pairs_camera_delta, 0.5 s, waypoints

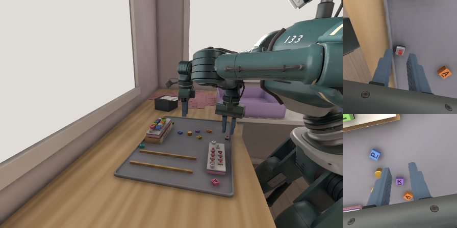R 64 -6 910, 0 94 33, 23 -32 92, 28. L 244 73 825, 0 95 33, -84 -18 51, 24. Base. Camera 390, 0 -94 -33

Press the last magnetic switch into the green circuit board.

R: position x=+0 y=+0 z=+0 | L: position x=-1 y=+17 z=+6 rotation rx=+0.2 ry=+0.4 rz=+0.1 | base forward=+0 left=+0 turn_left=+0.0
